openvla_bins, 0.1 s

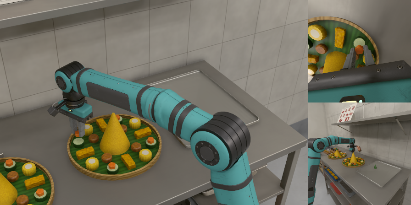R -264 100 1489, -1 81 59, -84 -32 43, 23. Base. Camera 1023, 2 -81 -58

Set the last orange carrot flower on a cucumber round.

128 131 130 128 128 128 48 128 128 128
